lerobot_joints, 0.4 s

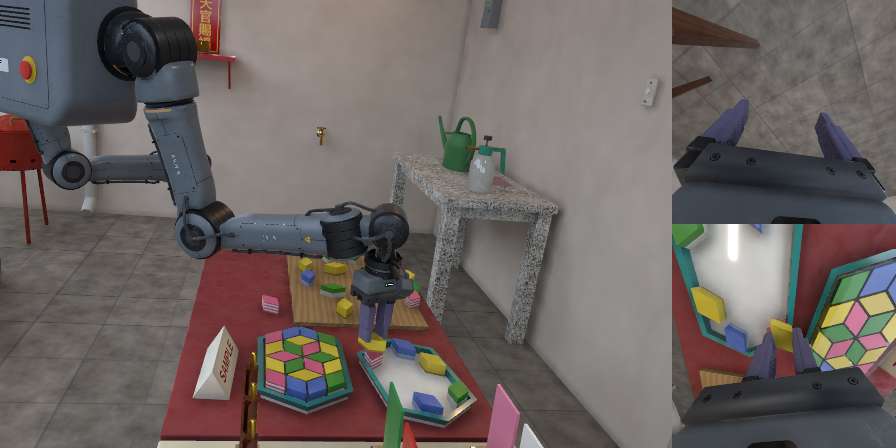R joints 8 9 75 96 -16 -107 -125, 197 -662 842, 0 1 -100, -91 42 0, 26. L joints 13 -3 -14 80 5 -94 9, 497 138 763, 0 0 -100, 0 100 0, 94. Torso joints 461. Base. Camera -658 -1090 1340, 81 51 -30, 56 -82 11
{"right_j1.pos": 7.6, "right_j2.pos": 8.6, "right_j3.pos": 75.1, "right_j4.pos": 96.3, "right_j5.pos": -16.1, "right_j6.pos": -107.5, "right_j7.pos": -125.1, "right_grip.pos": 27, "left_j1.pos": 12.8, "left_j2.pos": -2.9, "left_j3.pos": -14.1, "left_j4.pos": 80.4, "left_j5.pos": 5.5, "left_j6.pos": -93.5, "left_j7.pos": 8.9, "left_grip.pos": 100, "t1.pos": 460.9, "forward.pos": 0.0, "left.pos": 0.0, "turn_left.pos": 0.0}

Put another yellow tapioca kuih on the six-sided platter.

{"right_j1.pos": 6.5, "right_j2.pos": 18.1, "right_j3.pos": 78.9, "right_j4.pos": 84.5, "right_j5.pos": -12.4, "right_j6.pos": -103.8, "right_j7.pos": -120.1, "right_grip.pos": 26, "left_j1.pos": 12.8, "left_j2.pos": -2.9, "left_j3.pos": -14.1, "left_j4.pos": 80.4, "left_j5.pos": 5.5, "left_j6.pos": -93.6, "left_j7.pos": 8.9, "left_grip.pos": 100, "t1.pos": 460.9, "forward.pos": 0.0, "left.pos": 0.0, "turn_left.pos": 0.0}
